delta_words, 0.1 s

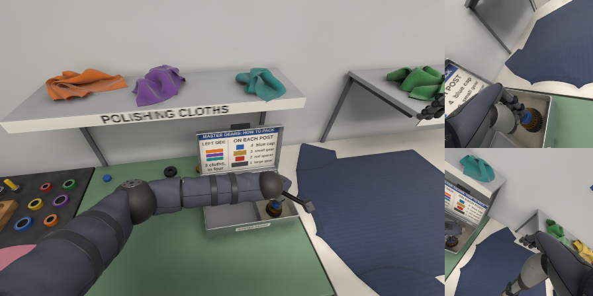R 435 230 296, 0 100 0, 0 0 100, 96, tips 15 -12 123, 21 106 124, 4 106 125, -13 107 122, -28 104 102. L 193 587 370, 2 100 2, -59 3 -81, 0, tips 14 -44 120, 24 -47 125, 4 -47 124, -10 -42 59, -21 -40 54. Head 0 43. Camera 679, 0 68 73, 100 0 0

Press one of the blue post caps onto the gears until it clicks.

R right 2 down 1 away 2 tipaway 0 L left 3 down 9 near 3 tipnear 1 tipleft 1t498503500i502495502m499495503r500500502l500500501
